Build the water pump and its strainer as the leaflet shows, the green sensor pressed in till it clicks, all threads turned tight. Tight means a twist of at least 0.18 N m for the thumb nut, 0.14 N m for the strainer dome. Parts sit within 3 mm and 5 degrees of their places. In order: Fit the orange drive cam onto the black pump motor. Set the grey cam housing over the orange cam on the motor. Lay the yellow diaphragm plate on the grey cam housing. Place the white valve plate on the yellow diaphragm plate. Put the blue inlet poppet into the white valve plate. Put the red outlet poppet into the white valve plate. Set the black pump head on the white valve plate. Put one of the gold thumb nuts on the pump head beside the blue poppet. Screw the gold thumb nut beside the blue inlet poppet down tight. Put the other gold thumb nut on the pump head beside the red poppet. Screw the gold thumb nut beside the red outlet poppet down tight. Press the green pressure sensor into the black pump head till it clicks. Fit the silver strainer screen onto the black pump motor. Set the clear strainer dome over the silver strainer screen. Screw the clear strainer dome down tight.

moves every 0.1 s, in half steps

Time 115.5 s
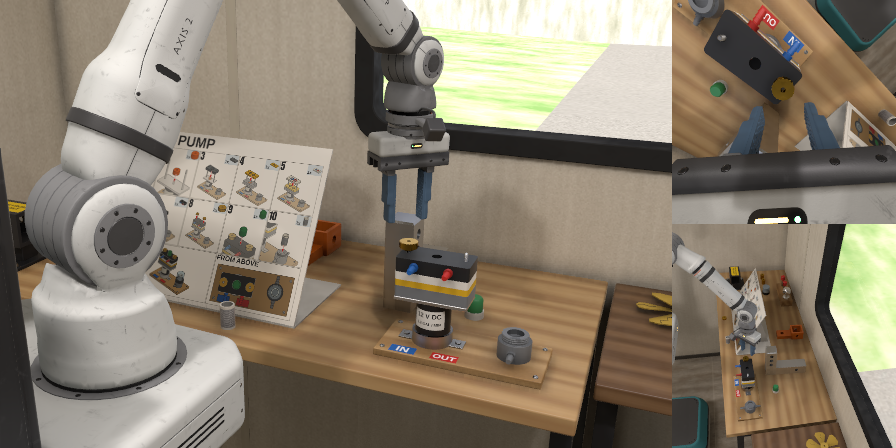C519 R528593522500600500407500462043e474478471

R501502497
R501512495
R504524491
R504530491
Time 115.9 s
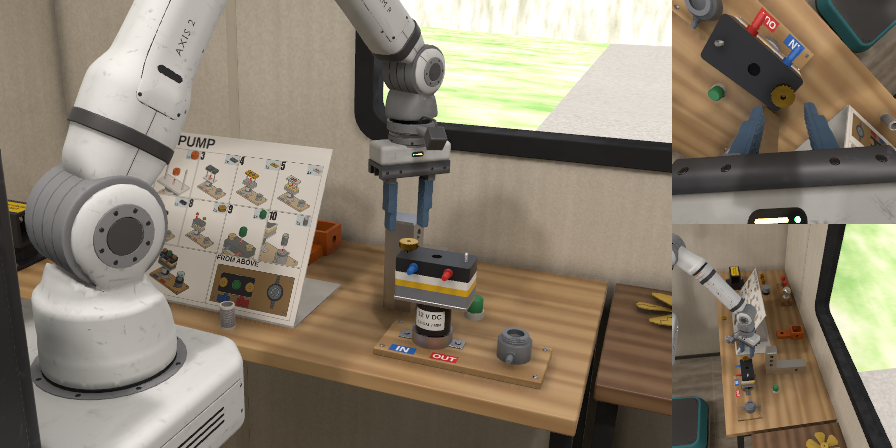C519 R528597521500600500407500463043e475479471

R504528491
R504524491
R502520492
R501516495
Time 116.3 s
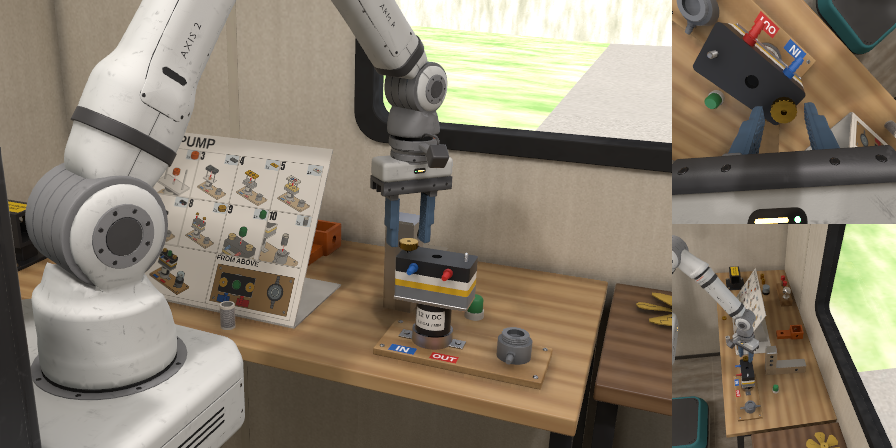C519 R529602519500600500407500463043e478480473

R502512496
hold
R501502497
hold
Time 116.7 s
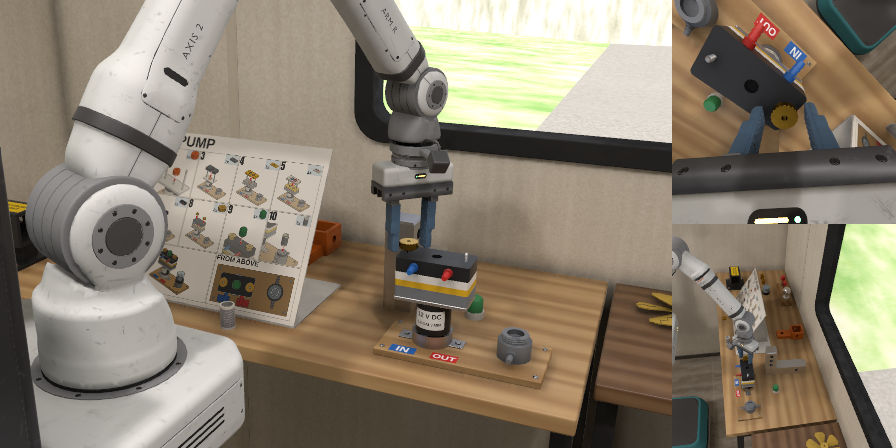C519 R529603519500600500407500463043e479481473

hold
R500498500500500500472
hold
hold
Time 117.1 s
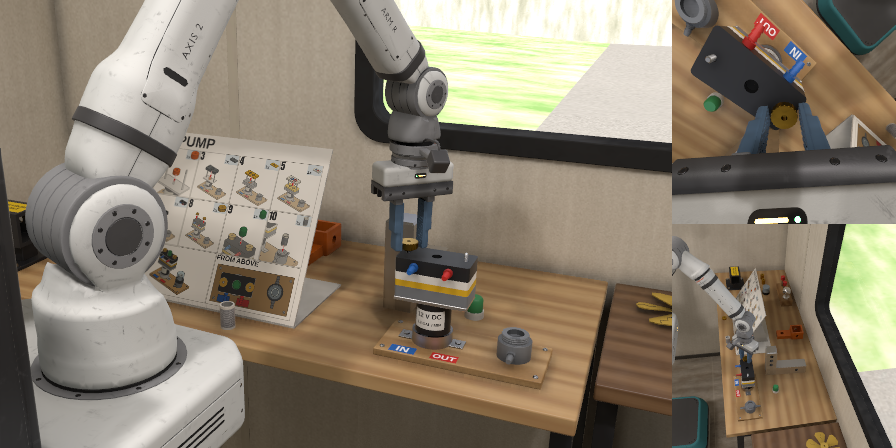C519 R529603519500600500407500463027e479481473

hold
hold
hold
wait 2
R500500500500546500500
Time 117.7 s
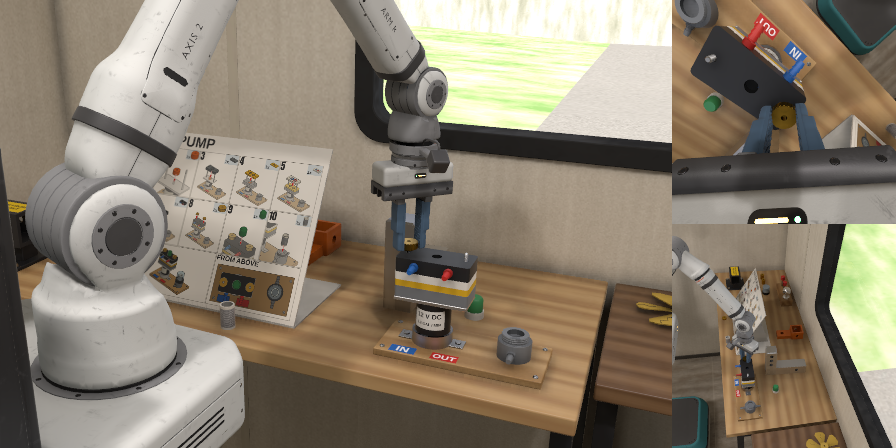C519 R529603519500600500406500467024e479481473

R500500500498592501500
R501500502498608501500
R501500502498608501500
R501500502500610500500
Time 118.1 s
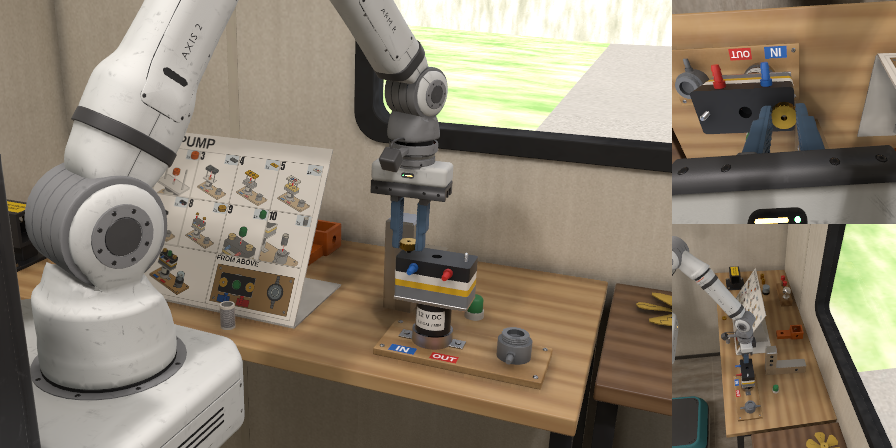C519 R529603519500600500411500545024e479481473

R501500502500610500500
R503500501498610501500
R503500501500610500500
R503500501500608500500
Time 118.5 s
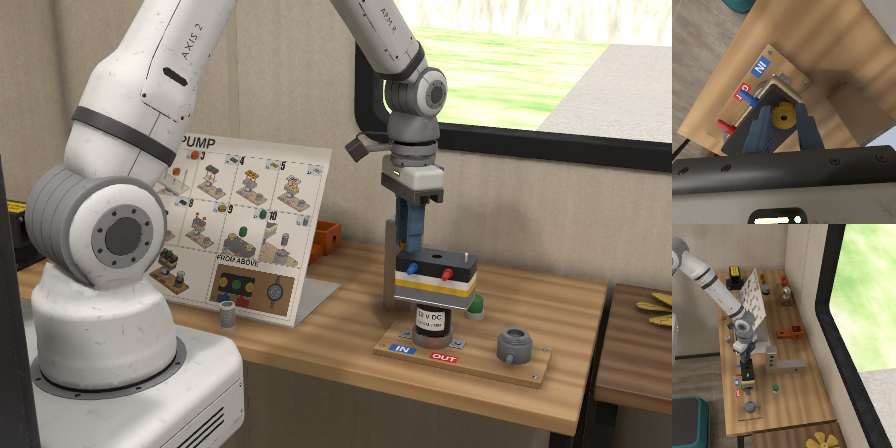C519 R529603519500600500473500596024e479481473

R503500501500608500500
R503500501499610498500
R502500499497610499500
R502500499498610501500
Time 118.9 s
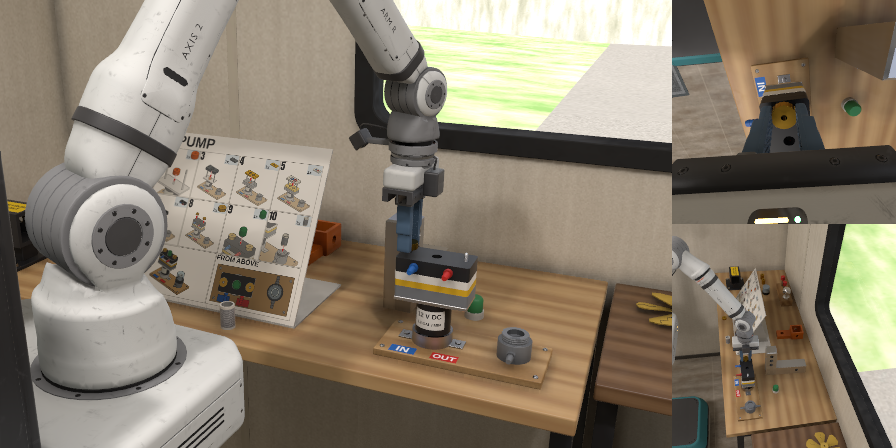C519 R529603519500600500552500585024e479481473

R502500499498610501500
R502500499498610501500
R502500499498608501500
R501500497498608501500
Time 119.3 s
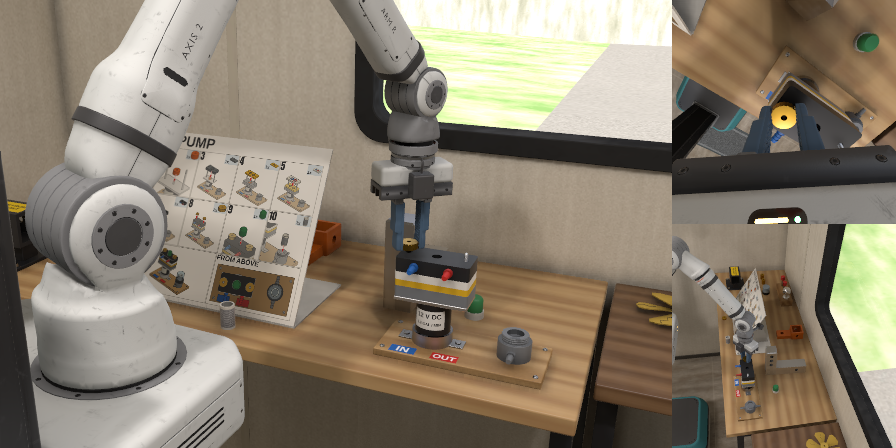C519 R529603519500600501598500520024e479481473

R501500497498610501500
R501500497498610501500
R501500497498602501510
R501500497498564501500
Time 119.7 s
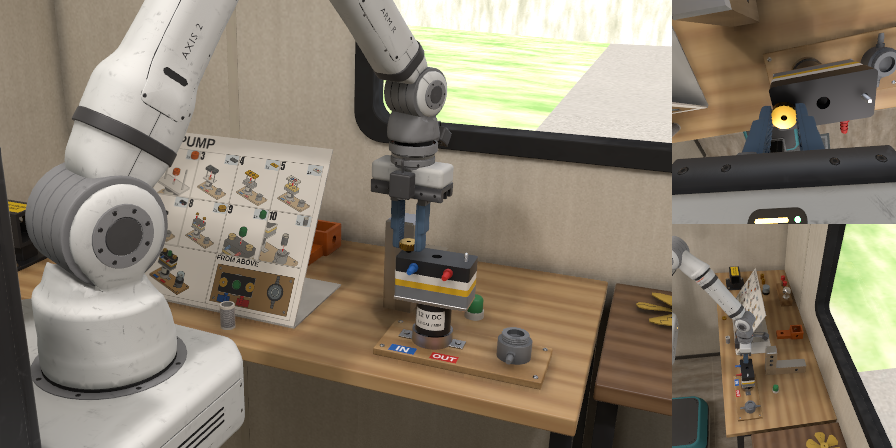C519 R529603519500600501585500447028e478481473

hold
hold
R498500501500492500500
R498500501500452500500
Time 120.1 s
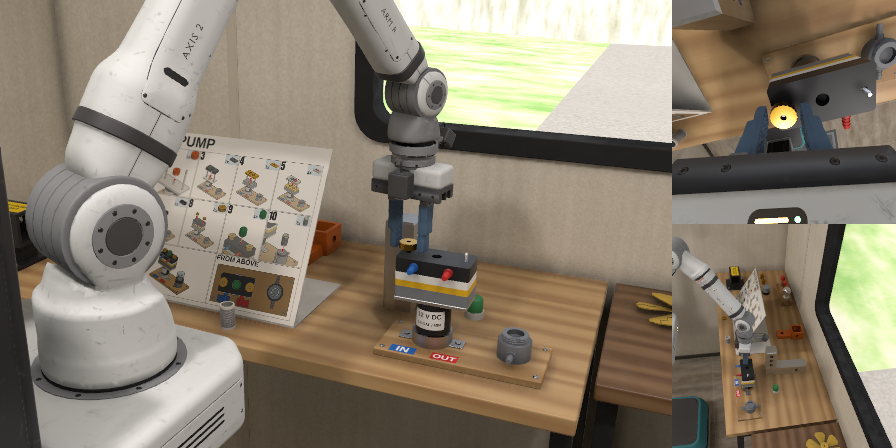C519 R529603519500600500584500445034e479481473

R500500500500406500500
R500500500500386500500
R500500500500382500500
R500500500500382500500
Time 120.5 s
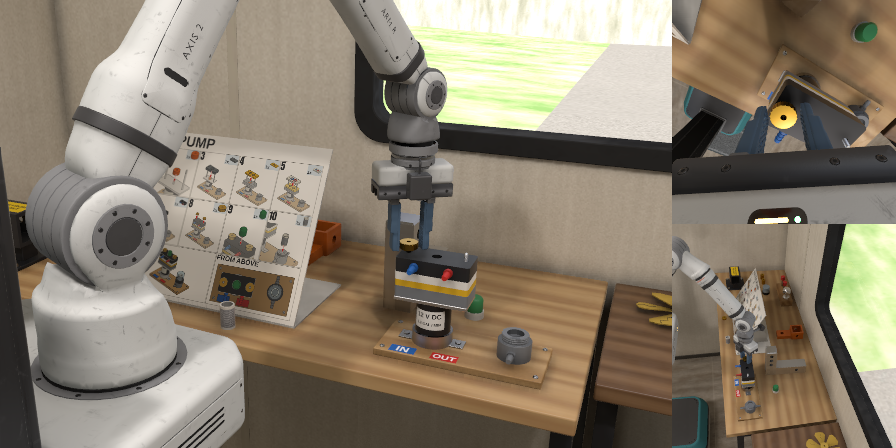C519 R529603519500600500595500531034e479481473

R500500500501382502500
R500498500501382502500
R499498498500382500500
R499500498500382500500
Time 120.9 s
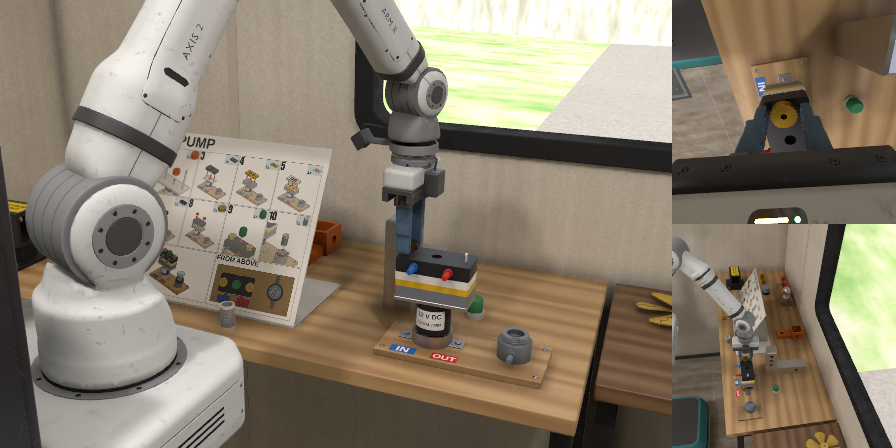C519 R529603519500600500536500593034e479481473

R500500500500382500500
R500500500500382500500
R500500500501380502500
R500500500501380502500
